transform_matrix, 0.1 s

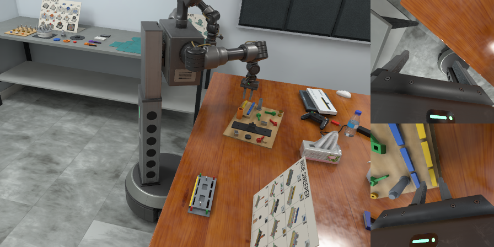R 536 20 73, 0 0 -100, -80 61 0, 30. L 401 477 197, 0 0 -100, 0 -100 0, 110. Base. Camera -354 -1650 975, 23 82 -53, 97 -23 7
right matrix: -0.606 -0.795 0.000 0.536 -0.795 0.606 0.001 0.020 0.000 0.001 -1.000 0.073; gripper: 0.030
left matrix: 1.000 0.000 -0.001 0.401 0.000 -1.000 0.000 0.477 -0.001 0.000 -1.000 0.197; gripper: 0.110
base: 0.000 0.000 0.000

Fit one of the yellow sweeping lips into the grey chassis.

right matrix: -0.606 -0.795 0.000 0.537 -0.795 0.606 0.001 0.019 -0.001 0.001 -1.000 0.067
left matrix: 1.000 0.000 0.000 0.400 0.000 -1.000 0.000 0.477 0.000 0.000 -1.000 0.192
